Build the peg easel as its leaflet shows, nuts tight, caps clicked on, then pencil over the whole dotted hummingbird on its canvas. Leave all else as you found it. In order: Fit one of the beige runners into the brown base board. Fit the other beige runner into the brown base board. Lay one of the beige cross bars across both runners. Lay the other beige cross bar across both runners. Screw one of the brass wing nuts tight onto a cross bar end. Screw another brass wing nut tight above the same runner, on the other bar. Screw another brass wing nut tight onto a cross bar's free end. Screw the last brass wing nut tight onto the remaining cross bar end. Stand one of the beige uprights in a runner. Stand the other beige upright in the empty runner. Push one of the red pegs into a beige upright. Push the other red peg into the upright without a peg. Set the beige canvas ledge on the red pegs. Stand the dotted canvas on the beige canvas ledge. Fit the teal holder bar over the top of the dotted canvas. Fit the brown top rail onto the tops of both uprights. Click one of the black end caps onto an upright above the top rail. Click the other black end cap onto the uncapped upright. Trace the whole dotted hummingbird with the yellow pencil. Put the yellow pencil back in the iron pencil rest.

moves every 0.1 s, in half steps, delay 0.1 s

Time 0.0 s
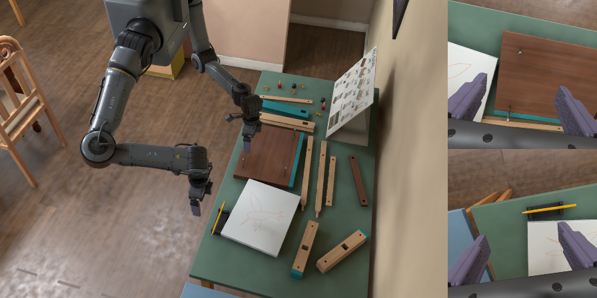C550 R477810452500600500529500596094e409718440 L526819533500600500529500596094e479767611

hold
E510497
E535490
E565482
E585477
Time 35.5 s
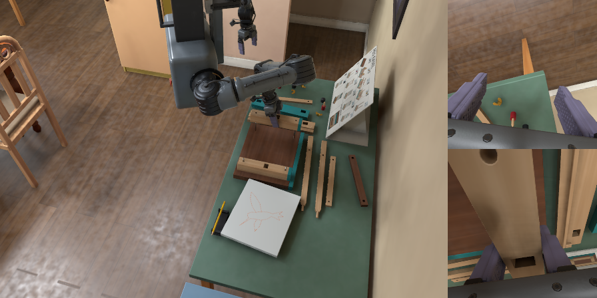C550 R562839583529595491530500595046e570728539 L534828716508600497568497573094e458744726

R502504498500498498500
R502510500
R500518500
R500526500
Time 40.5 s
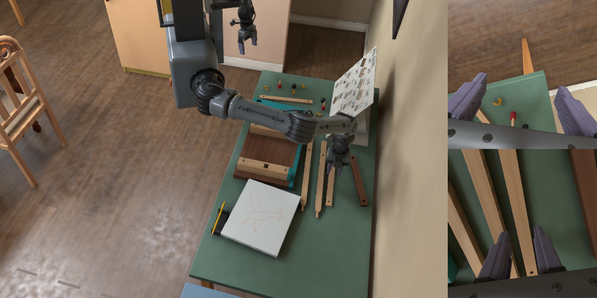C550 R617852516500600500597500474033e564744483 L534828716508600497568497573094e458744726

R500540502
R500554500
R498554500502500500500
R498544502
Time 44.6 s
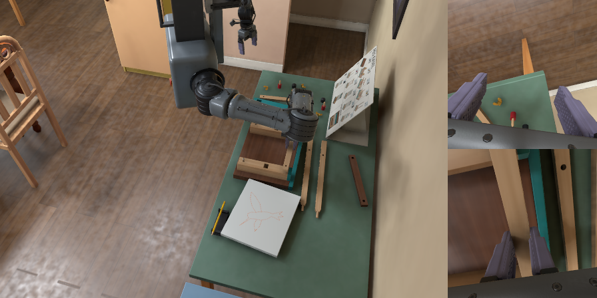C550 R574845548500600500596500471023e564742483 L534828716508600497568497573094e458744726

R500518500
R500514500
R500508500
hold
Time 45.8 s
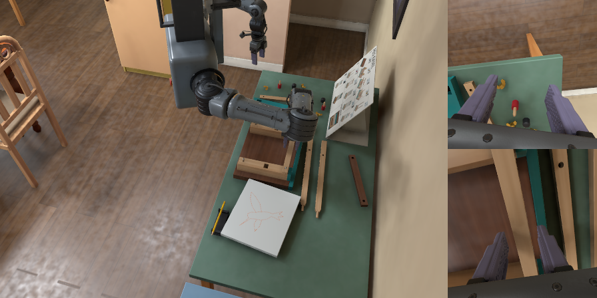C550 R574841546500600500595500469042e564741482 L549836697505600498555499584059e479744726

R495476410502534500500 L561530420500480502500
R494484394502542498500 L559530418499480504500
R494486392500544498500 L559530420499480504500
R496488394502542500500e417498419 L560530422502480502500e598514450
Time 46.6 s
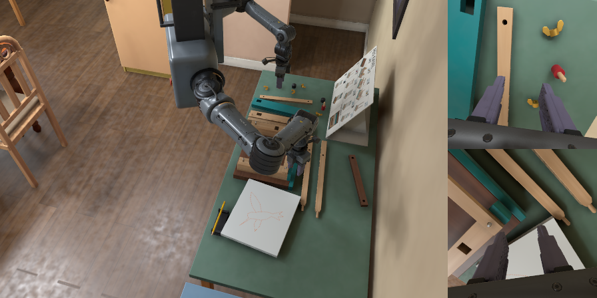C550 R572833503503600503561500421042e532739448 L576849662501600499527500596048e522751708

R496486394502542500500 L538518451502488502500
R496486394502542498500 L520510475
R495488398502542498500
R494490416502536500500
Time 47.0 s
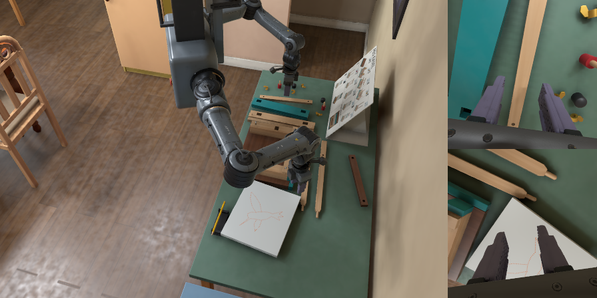C550 R571830480504600504533502406042e512742439 L582853652499600500520500598048e533755697

R497492437500526500500
R501494464500514500500 L502498500
hold
hold
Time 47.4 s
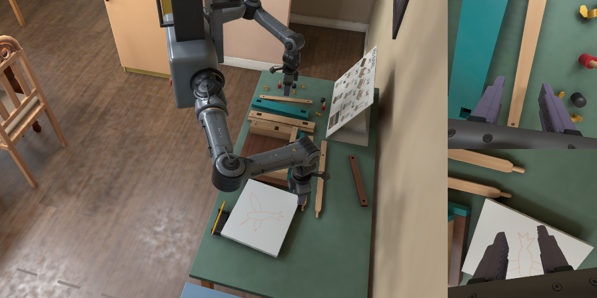C550 R570828468505600504517503401042e502744436 L582853653500600500520500598048e532755697

R500502502
L500502500
R500500500 L500510500
L500522500
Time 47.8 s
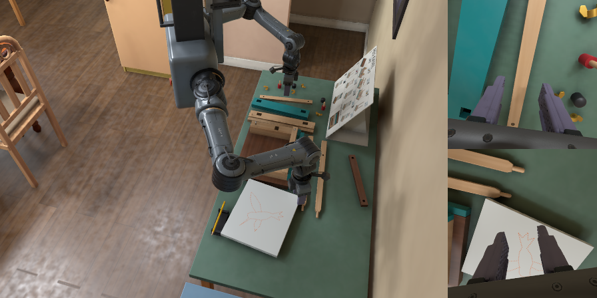C550 R570828468505600504517503401042e502744436 L582853653500600500520500598048e533755697

L500540500500498498500
L500554502
L498552500
L500542500
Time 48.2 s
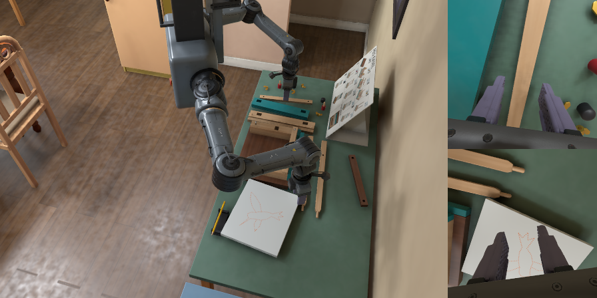C550 R570828468505600504517503401042e502744436 L582862653500600500519500598048e533759696

L502530500
L500518500
hold
L500502502
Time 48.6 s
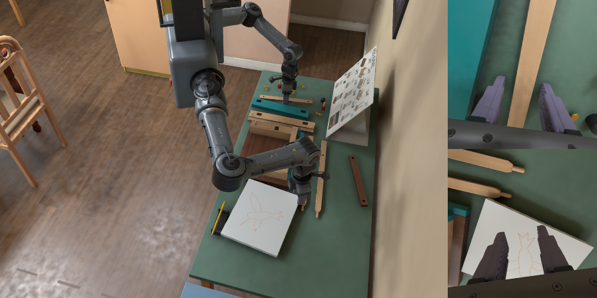C550 R570828468505600504517503401042e502744436 L582868653500600500519500598048e533763694

L500500502500500498460
L500500500500500500460
L500500500500500500460
hold
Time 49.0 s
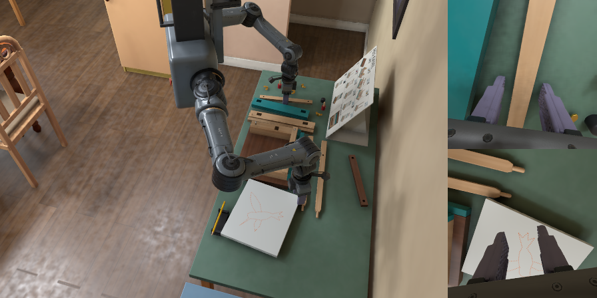C550 R570828468505600504517503401042e502744436 L582868653500600500519500598048e533763695

L500500500
L500500500500500500466
hold
hold
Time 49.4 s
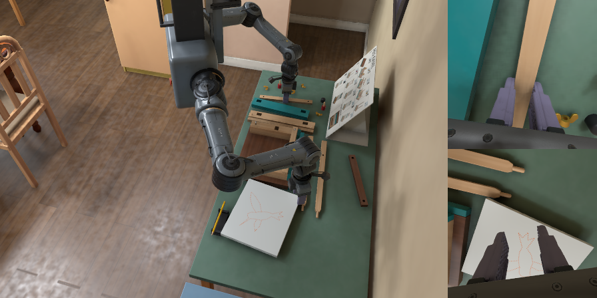C550 R570828468505600504517503401042e502744436 L582868653501600500519500598022e533763695

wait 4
L500490500e504490501
L500478500e501482506
L500460498500502500500e499476510
L495446493500508500500
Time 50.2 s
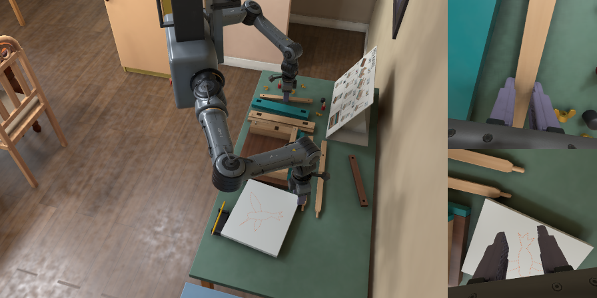C550 R570828468505600504517503401042e502744436 L582865653501600500519500598022e533761695

L486442474500526500500
L471444453500544502500
L459448433500552502500
L453450420500554500500e523466479
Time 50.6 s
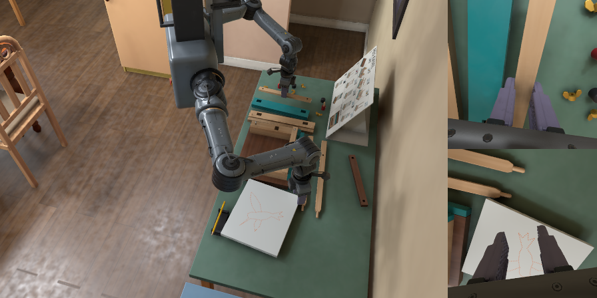C550 R570828468505600504517503401042e502744436 L578852646501600500542500591022e533755697

L450456414500550500500e534458465
L450460414500544502500e537460455
L449466411500542502500e541452445
L447470411500540500500e541460443
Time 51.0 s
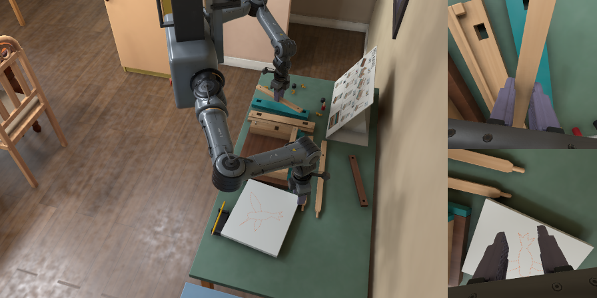C550 R570828468505600504517503401042e502744436 L567843627501600500572500570022e539747690

L447472411500540500500e536470437
L447474409500540502500e536464420
L447478409500540502500e533466412
L445480409500538500500
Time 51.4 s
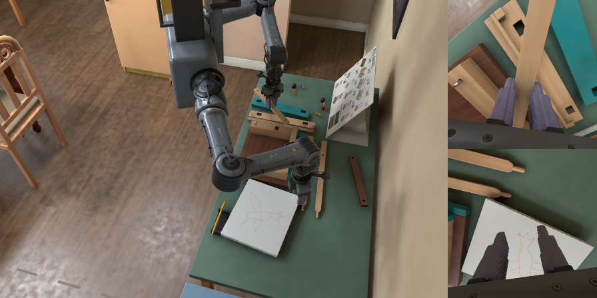C550 R570828468505600504517503401042e502744436 L555837607500600500590500544022e548738675

L443484409500540500500
L445488407500542500500
L447494405500544502500
L447498407498546502500
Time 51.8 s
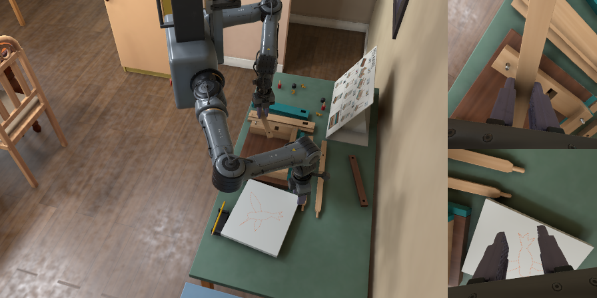C550 R570828468505600504517503401042e502745436 L543834586501600500599499514022e553736655

L447508411498550500500e501500397
L448518413500550500500e497506398
L458530427500538500500e491522412
L466536444500524500500e490526432
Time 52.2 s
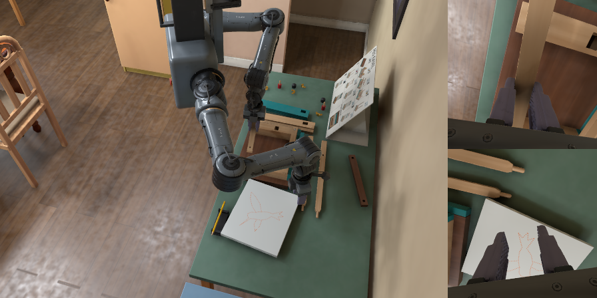C550 R570828468505600504517503401042e502744436 L532837567500600500597500478022e554737632

L482522469
L495508491498502500500
hold
hold
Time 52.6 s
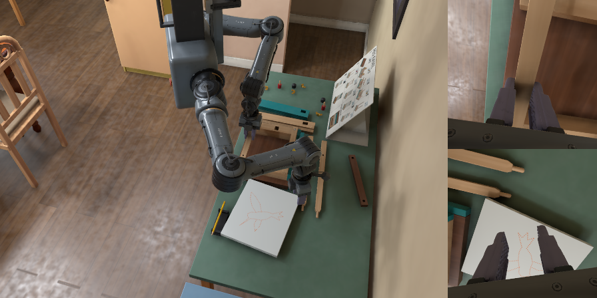C550 R570828468505600504517503401042e502745436 L528841561500600500596500471022e552741623

L500504500
L502508500
L502512502
L502516502
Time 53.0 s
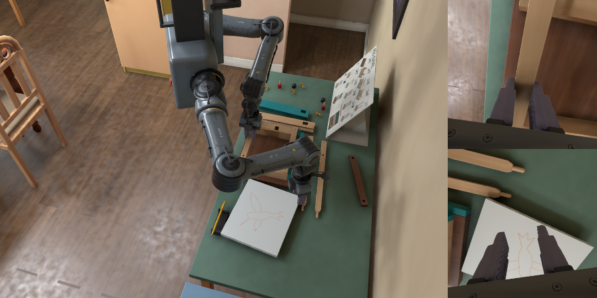C550 R570828468505600504517503401042e502745436 L529842561500600500596500471022e552741623

L500518500
L500518500
L500518500
L500518500
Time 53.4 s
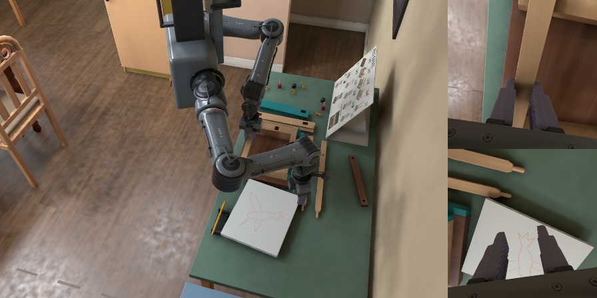C550 R570828468505600504517503401042e502745436 L529845562500600500596500471022e552744623

L500518500
L500508500
L502502500
hold
hold
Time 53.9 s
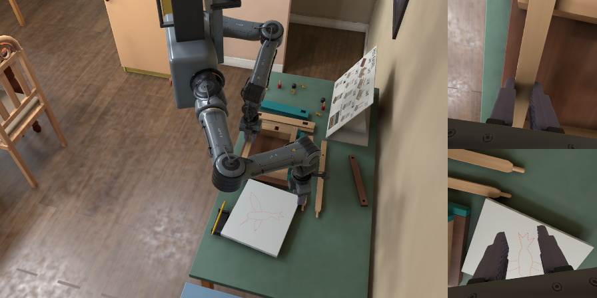C550 R570828468505600504517503401042e502745436 L529848562500600500596500471022e552746622

L500500500
hold
hold
hold
L500500500500500500519
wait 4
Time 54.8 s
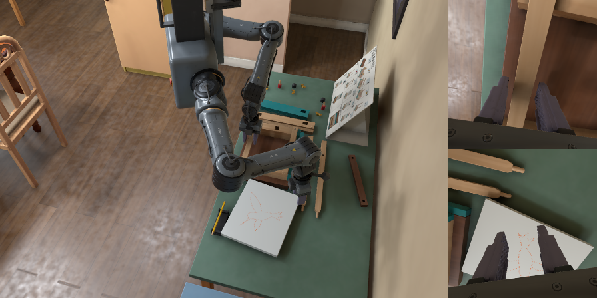C550 R570828468505600504517503401042e502745436 L529848562500600500596500471041e552746623

hold
L500496500
L500484500
L503470505500500498500
L510456514498500498500
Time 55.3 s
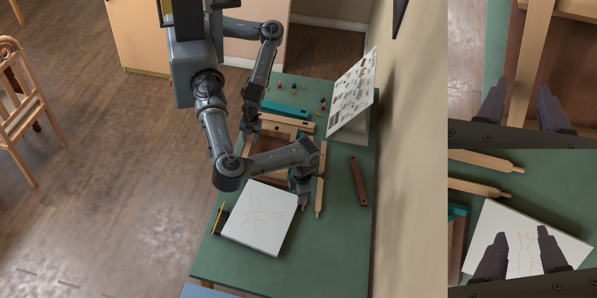C550 R570828468505600504517503401042e502745436 L529848562500600500596500471041e552745623

L522454530497502495500
L542468557498504490500
L559482578496506485500
L566490587496506485500
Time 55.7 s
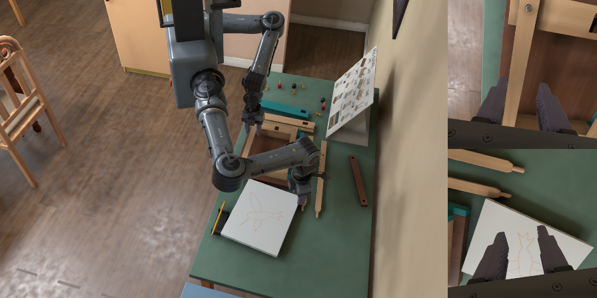C550 R570828468505600504517503401042e502745436 L534838568505600498595495469041e554738632

L566492589496506485500e495472598
L566492589496506483500e489472601
L566490587495506481500e481476602
L564490588495508481500
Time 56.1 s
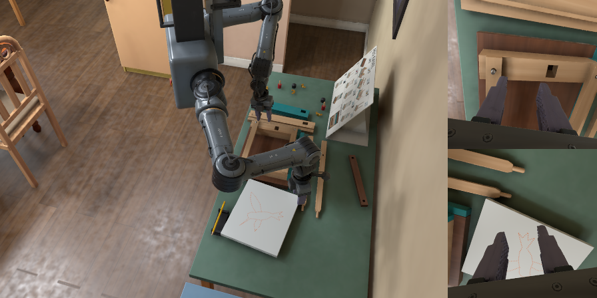C550 R570828468505600504517503401042e502745436 L548836588517598494592482465041e553732654

L563490590497508481510
L563488590499506480500
L561490590499508478500
L559490592500508474500e443494599
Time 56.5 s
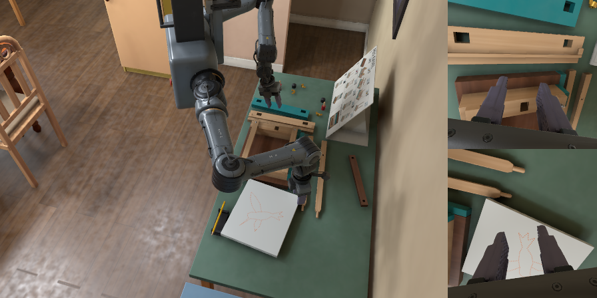C550 R570828468505600504517503401042e502745436 L563834608531595490586468461041e545729678

L557488593502508472500e435500595
L554488595504510472500e420526603
L548492600508514471500e403550609
L535494604517516468500e394556599
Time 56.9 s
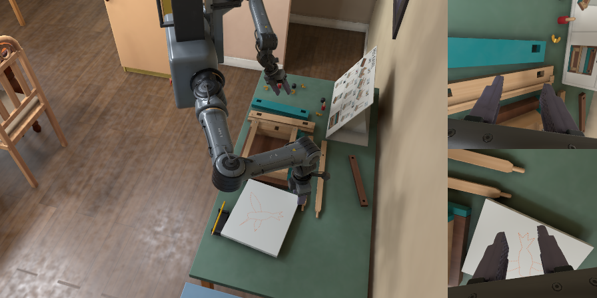C550 R570828468505600504517503401042e502745436 L575831628548587489576452455051e531731700

L517500602525518467500e387556582
L491512588533520471500e387562566
L470522576540522476500e396556547
L456530562541520484500e418538532
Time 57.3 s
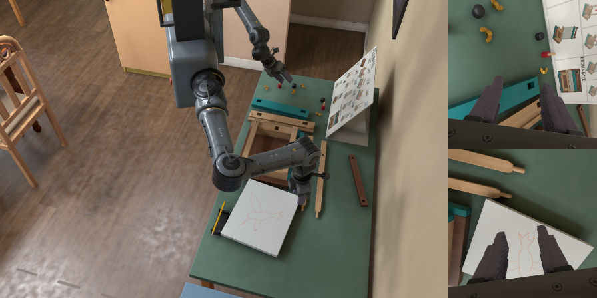C550 R570828468505600504517503401042e502744436 L579832650565575496557447437051e507743718

L448534549540520490500e438526519
L445538542540520492500
L439544541537520495500e463536507
L437548543537518497500e467548501
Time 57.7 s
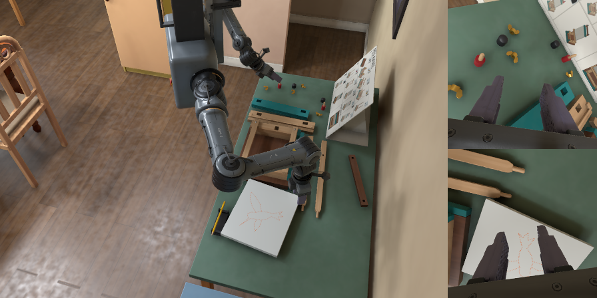C550 R570828468505600504517503401042e502744436 L568839662572569507542466416051e492751724

L434552547539518498500e470558498
L434556547539518498500e473562494
L445546540531516499500e473546494
L464532527520510499500e482530495
